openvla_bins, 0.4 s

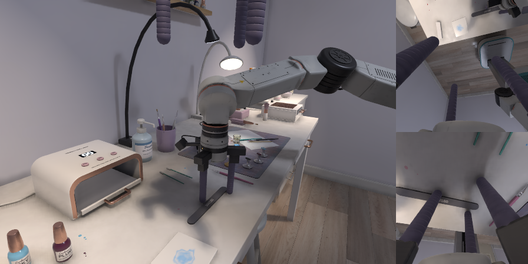R 36 153 615, -3 95 31, -49 -29 82, 80. L 24 -117 282, -3 95 31, 54 -25 80, 116. Camera 349, 3 -95 -31

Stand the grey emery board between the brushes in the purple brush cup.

133 131 120 130 81 112 175 127 128 128 128 128 128 255
